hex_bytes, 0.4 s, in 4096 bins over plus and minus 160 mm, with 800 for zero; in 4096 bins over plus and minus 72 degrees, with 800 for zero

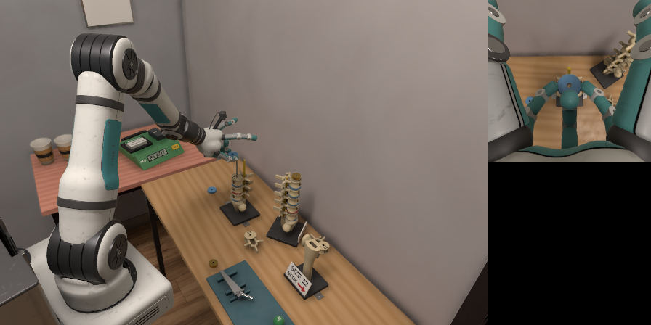R -36 664 1045, 68 62 40, -13 64 -76, 92, tips 0 -115 132, 103 -33 136, 16 21 148, 12 -17 93, -26 -8 148. Base. Camera 963, 0 56 83, 100 -1 0

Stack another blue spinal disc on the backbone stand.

80B7F18C78088058026D4800800800800800800800800800800800800800800800800800800
